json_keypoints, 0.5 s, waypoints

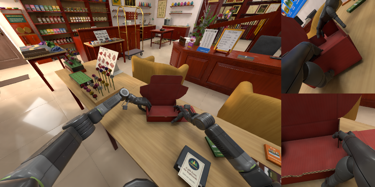R 518 -212 845, 19 63 -75, 93 -36 -7, 96, tips 0 -1 123, 26 129 108, 2 137 106, -13 131 104, -31 125 83. L 564 -28 839, 0 -35 -94, -2 94 -35, 5, tips 16 -38 122, 21 -58 124, 4 -59 123, -12 -60 120, -27 -64 109. Base. Head 2 38. Camera 97 1 1399, 77 2 -64, 3 -100 0
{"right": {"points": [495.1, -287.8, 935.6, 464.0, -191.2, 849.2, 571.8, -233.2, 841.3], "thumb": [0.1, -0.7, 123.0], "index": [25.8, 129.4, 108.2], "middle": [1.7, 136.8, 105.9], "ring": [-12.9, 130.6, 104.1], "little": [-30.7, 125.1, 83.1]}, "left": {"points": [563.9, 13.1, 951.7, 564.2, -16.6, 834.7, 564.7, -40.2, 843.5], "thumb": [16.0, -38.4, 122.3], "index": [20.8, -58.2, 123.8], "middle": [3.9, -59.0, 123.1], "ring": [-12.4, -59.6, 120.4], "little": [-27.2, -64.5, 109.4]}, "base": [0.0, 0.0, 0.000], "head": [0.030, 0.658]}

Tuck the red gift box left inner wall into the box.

{"right": {"points": [495.4, -287.6, 933.5, 463.6, -190.6, 847.9, 571.4, -232.4, 838.9], "thumb": [0.1, -1.6, 122.0], "index": [25.8, 130.4, 107.2], "middle": [1.7, 137.0, 104.9], "little": [-30.6, 124.8, 83.6]}, "left": {"points": [549.9, 7.3, 951.8, 564.8, -20.0, 835.4, 564.4, -39.0, 841.5], "thumb": [13.9, -49.2, 118.3], "index": [20.9, -54.3, 122.8], "middle": [3.9, -61.1, 123.3], "ring": [-12.4, -59.6, 121.4], "little": [-27.5, -62.2, 109.1]}}
